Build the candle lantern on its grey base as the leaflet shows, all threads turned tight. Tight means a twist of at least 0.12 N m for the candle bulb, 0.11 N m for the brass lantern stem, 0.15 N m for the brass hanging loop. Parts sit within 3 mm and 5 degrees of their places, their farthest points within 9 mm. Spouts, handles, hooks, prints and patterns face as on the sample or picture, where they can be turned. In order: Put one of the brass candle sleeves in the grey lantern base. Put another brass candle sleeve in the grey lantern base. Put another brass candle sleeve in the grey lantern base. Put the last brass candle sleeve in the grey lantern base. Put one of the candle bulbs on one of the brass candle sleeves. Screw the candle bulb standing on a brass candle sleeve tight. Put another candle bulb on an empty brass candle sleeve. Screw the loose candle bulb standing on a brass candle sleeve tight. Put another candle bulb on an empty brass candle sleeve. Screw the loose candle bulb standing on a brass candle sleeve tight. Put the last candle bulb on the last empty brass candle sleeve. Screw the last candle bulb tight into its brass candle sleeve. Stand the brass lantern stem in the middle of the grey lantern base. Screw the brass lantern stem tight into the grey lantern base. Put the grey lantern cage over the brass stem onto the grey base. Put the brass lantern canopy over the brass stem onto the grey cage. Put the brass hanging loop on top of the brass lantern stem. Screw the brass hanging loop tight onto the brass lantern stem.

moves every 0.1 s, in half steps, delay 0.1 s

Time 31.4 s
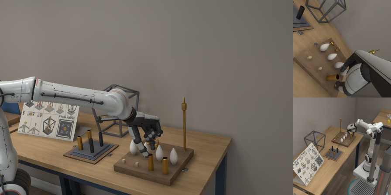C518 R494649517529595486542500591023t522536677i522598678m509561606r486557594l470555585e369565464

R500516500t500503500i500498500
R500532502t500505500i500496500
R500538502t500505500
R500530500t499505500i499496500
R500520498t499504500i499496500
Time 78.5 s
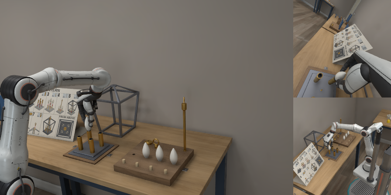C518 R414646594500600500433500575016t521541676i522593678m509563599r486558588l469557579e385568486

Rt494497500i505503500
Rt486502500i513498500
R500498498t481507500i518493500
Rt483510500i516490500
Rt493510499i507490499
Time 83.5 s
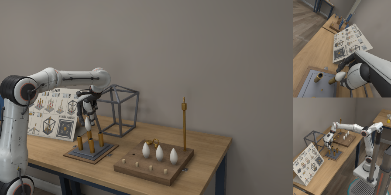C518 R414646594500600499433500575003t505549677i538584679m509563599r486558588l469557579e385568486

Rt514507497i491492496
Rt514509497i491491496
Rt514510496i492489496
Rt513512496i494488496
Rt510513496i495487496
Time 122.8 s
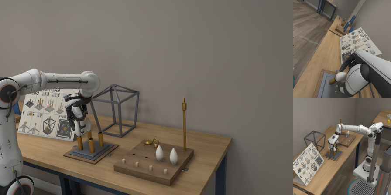C518 R404646577500600498432501573019t509538676i534592678m509564598r486559588l469558580e375565472

Rt496511500i504490499
Rt506513499i496488497
Rt510513499i492487497
Rt511508500i494491498
Rt512507499i495492497
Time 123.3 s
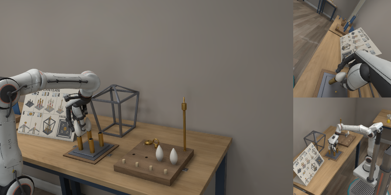C518 R404646577501600498432501573002t502549676i540581677m509564598r486559588l469558580e375565472

Rt512507499i494493497
Rt513508498i493493496
Rt514508497i492493496
Rt515509497i492492496
Rt515511496i492491496
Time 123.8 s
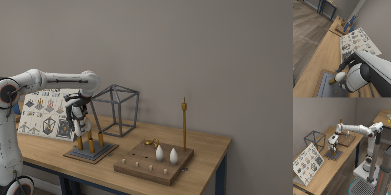C518 R404646577500600498432501573009t508544676i534586678m509564598r486559588l469558580e375565472

Rt514512496i493489496
Ri495488496
Rt504499500i496502500
Rt502496500i499504500
Rt500495500i500505500
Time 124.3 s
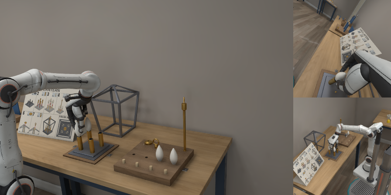C518 R404646577500600499432501573015t521540676i522590678m509564598r486559588l469558580e375565472

Rt495497500i505503500
Rt487501500i512499500
Rt481507500i518494500
Rt482510500i516491500
Rt492511499i508490499
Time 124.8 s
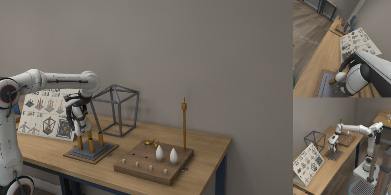C518 R404646577500600498432501573019t508538676i534592678m509564598r486559588l469558580e375565472

Rt503512499i499489498
Rt510513499i493487497
Rt512508500i493490498
hold
Rt512507499i495493497
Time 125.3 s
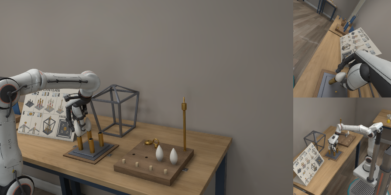C518 R404646577500600498432501573002t502549676i539581677m509564598r486559588l469558580e375565472

Rt512507498i493493496
Rt514508498i492493496
Rt515509497i491492496
Rt515510496i492491496
Rt514512496i493490496
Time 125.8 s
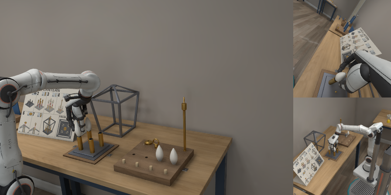C518 R404646577500600499432501573010t510543677i532587678m509564598r486559588l469558580e375565472

Rt512513496i495488496
Rt505499500i495501500
Rt503497499i498503500
Rt501495500i499505500
Rt498496500i502504500
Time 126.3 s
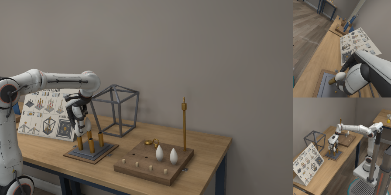C518 R404646577500600499432501573017t521539676i522591678m509564598r486559588l469558580e375565472

R500500498t490499500i509501500
Rt483505500i516496500
Rt481510500i518491500
Rt488511500i512490500
Rt498511500i502490499
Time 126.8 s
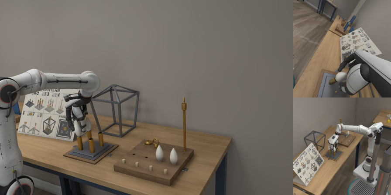C518 R404646577501600498432501573015t504540676i538590678m509564598r486559588l469558580e375565472

Rt507513499i495488497
Rt511513498i493487496
Rt512508499i495491497
Rt512507499i494492497
Rt513506499i493493497
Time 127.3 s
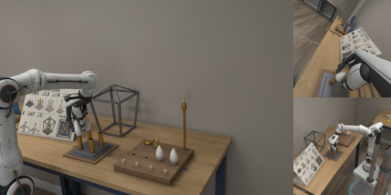C518 R404646577501600498432501573001t502550676i540581677m509564598r486559588l469558580e375565472

Rt514507498i492493496
Rt515508497i492493496
Rt515510497i492492496
Rt514511496i492490496
Rt513513496i493489496
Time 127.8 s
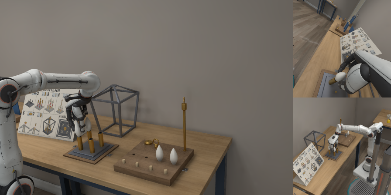C518 R404646577500600498432501573012t512542676i531587678m509564598r486559588l469558580e375565472

Rt511514496
Rt504499500i497502500
Rt501496499i499505500
Rt499495499i500505500
Rt494497500i506503500
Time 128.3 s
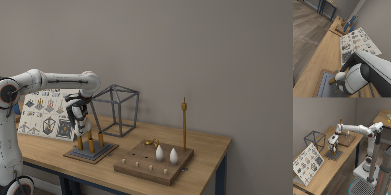C518 R404646577500600499432501573017t521539676i522592677m510564598r486559588l469558580e375565472

Rt486502500i514498500
Rt481508500i518492500
Rt483510500i515490500
Rt494511500i506490499
Rt504512500i497489498
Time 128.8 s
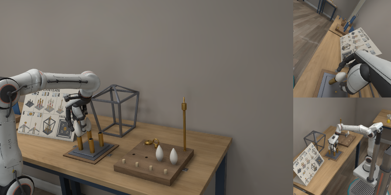C518 R404646577501600498432501573012t501542676i541588678m509564598r486559588l469558580e375565472

Rt511514499i493487497
Rt512508500i494491498
hold
Rt512507499i494493497
Rt513507498i493493496
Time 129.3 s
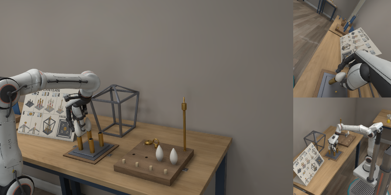C518 R404646577501600499432501573003t503548677i539581678m509564598r486559588l469558580e375565472

Rt515507497i492493496
Rt515509497i491492496
Rt515510496i492491496
Rt514512496i493490496
Rt512513496i495489496
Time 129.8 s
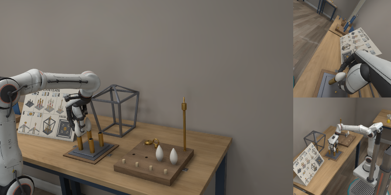C518 R404646577500600499432501573013t515541676i527588678m509564598r486559588l469558580e375565472

Rt505499500i495502500
Rt503497500i498504500
Rt501495500i499505501
Rt497496500i504504500
R500500498t488500500i511500500
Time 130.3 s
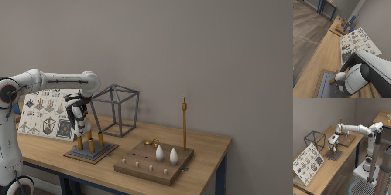C518 R404646577500600498432501573019t521538676i522593678m510564598r486559588l469558580e375565472

Rt481506500i517495500
Rt481510500i517491500
Rt490511500i510490500
Rt501512499i501489498
Rt509513499i494487497
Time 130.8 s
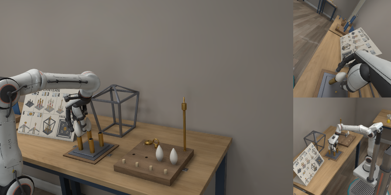C518 R404646577501600498432501573009t499545676i543586678m509564598r486559588l469558580e375565472

Rt511512498i493487496
R500498498t511507500i494492498
Rt512507499i494493497
Rt513506499i493493497
Rt514507498i492493496
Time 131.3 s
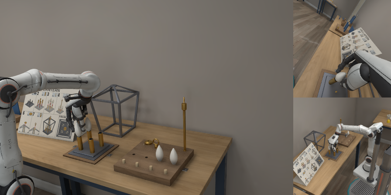C518 R404646577500600498432501573003t503548676i539582678m509564598r486559588l469558580e375565472

Rt515508497i492492496
Rt515510497i491491496
Rt514512496i492490496
Rt513513496i494489496
Ri497488496
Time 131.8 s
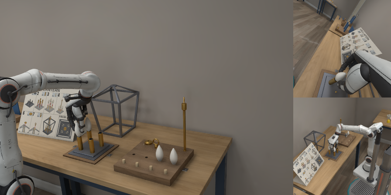C518 R404646577500600499432501573014t516541677i526589678m509564598r486559588l469558580e375565472

Rt503498499i498503500
Rt501495500i499505500
Rt498495500i501505500
Rt492498500i508502500
Rt484503500i515497500
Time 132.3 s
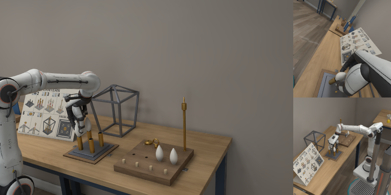C518 R404646577500600499432501573021t520537676i523594678m509564598r486559588l469558580e375565472

Rt480509500i518492500
Rt485510500i513490500
Rt496511499i504490499
Rt506512499i496488498
Rt511513498i493487496
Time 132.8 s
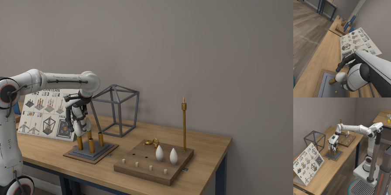C518 R404646577501600498432501573006t499547676i542584678m509564598r486559588l469558580e375565472

Rt511508500i494491498
Rt511507500i495492497
Rt511507500i495492497
Rt511507499i495492497
Rt511508498i494492496
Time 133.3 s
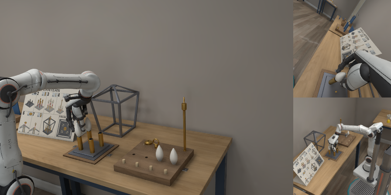C518 R404646577501600499432501573004t504548676i538582678m509564598r486559588l469558580e375565472

Rt511508498
Rt512509498i495492496
Rt511509498i495491497
hold
Rt500499500i500502500
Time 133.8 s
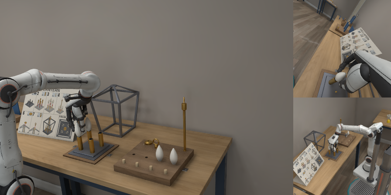C518 R404646577500600498432501573009t509545676i534586678m509564598r486559588l469558580e375565472

Rt498496500i503504500
Rt497496500i503504500
Rt496498500i503502500
Rt494502500i505498500
Rt493505500i507495500
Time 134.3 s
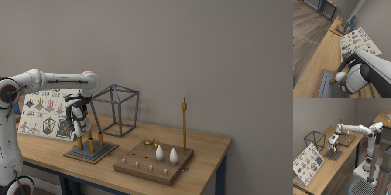C518 R404646577500600498432501573016t507540676i536591678m509564598r486559588l469558580e375565472

Rt493506500i506495500
Rt498507499i502494499
Rt505510499i496491498
Rt511512499i493487497
Rt512508500i493490497
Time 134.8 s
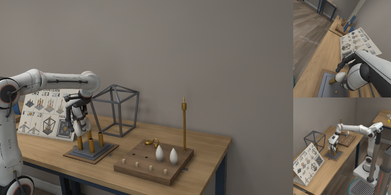C518 R404646577501600498432501573002t500549676i542582677m509564598r486559588l469558580e375565472

R500500498
Ri496492497
Rt510508499
hold
Ri496492497
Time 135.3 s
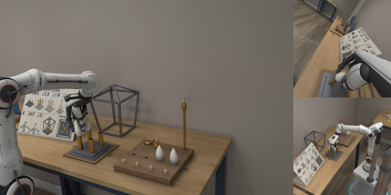C518 R404646577501600499432501573002t503549676i539581678m509564598r486559588l469558580e375565472

hold
Rt510508499
hold
Rt508511498i496489496
Rt504508499i498493498
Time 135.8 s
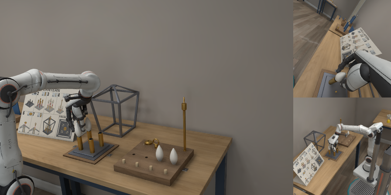C518 R404646577500600499432501573004t504548676i539582678m509564598r486559588l469558580e375565472

Rt498501500i502500500
Rt495497500i504504500
Rt499495500i501506500
Rt507491500i494509500
Rt515491500i485509500
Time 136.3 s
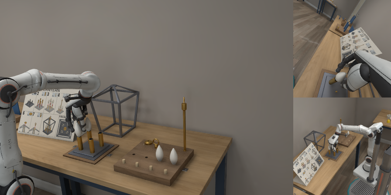C518 R404647577500600498432501573008t500546676i542585678m509564598r486559588l469558580e375565472

Rt518492500i483507500
Rt498501500i502499500
Rt502500501i497501501m500499505r500500503l500499502
Rt505500500i495502500m499499507l501498504
Rt510502500i491505500m499499506r500498506l501498504
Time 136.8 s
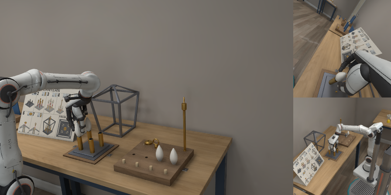C518 R404647577501600498432501573018t512538677i531593678m509563599r486559588l469558580e375565472

Rt505508500i495498500l501499503
Rt501505500i498496500
Rt501500500i499495500
Rt500499499i500493499
hold
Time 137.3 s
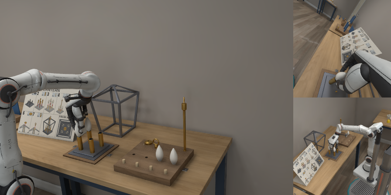C518 R404646577501600498432502573016t521541677i521593678m509562605r486557594l470556585e375565472

Rt501507499i501494499r500500499
Rt502518496i502486496m500500497r500501496l500500497
Rt503527492i504477492m500500495r500500496l501500496
Rt503528491i504474491r500500496
Rt503528491i504473491m500500495r500500496l501501496
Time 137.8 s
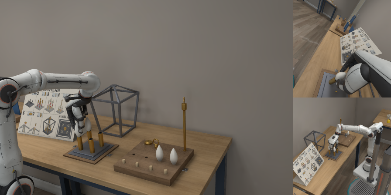C518 R404647577501600499432501573013t521542676i522590678m509562601r486557590l470556581e375565472

R500498498500518500500m500500496r500500496
R500498498500548500500i504474491m500500496r500501496l501501497
R500498498500564500500m500500496r500501496l500501497
R500498496500566500500m500500496r500501496l500501497
R500498496502564498500m500500496r499501496l500501497
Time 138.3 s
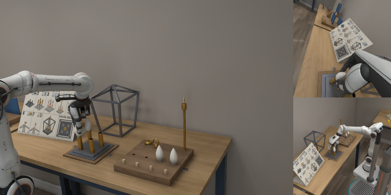C518 R404647577499600497467502594013t521542676i522590678m509563594r486558584l470558576e369565462

R500500496502558498500m500500496r499501497l500501497
R500500496500554498500
R500500496500550498500m500501497r500502498l500501498
R500500496500548498500
R498500496500548498500
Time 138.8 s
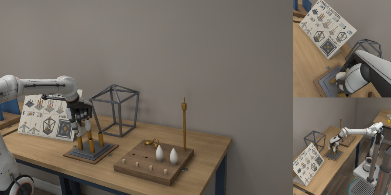C518 R404647577498600499514501599013t521543676i522590678m509563590r486559580l469559573e365566452

R498500496500548498500r499502499
R498500496498546498500
R498500496498548498500
R498500496498552500500
R498500496498554500500
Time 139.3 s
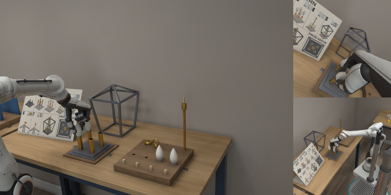C518 R404647577498600500560501580013t521544676i522591678m509564589r485561579l469559572e367566448

R500500496498560498500
R500500496496564498500
R500500498496560500500
R498500498498546500500
R498500496498534500500
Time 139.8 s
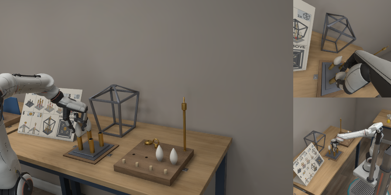C518 R404646577498600501591501541013t521543676i522591678m509564589r485561579l469559572e370565455

R500500496496532500500
R500500496496532500500
R498500496498532500500
R498500496498532502500
R500500496498532502500
